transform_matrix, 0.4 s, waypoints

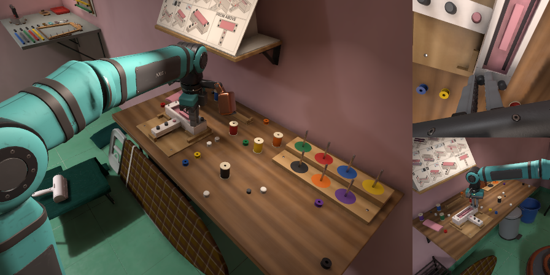R 663 244 67, 0 0 -100, 88 47 0, 12. Camera 214 -334 588, 51 59 -63, 74 -67 -3
matrix: -0.470 0.883 0.003 0.663 0.883 0.470 0.003 0.244 0.001 0.004 -1.000 0.067; gripper: 0.012

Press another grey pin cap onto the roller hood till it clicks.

matrix: -0.469 0.883 -0.001 0.663 0.883 0.469 -0.001 0.243 0.000 -0.001 -1.000 0.066; gripper: 0.000
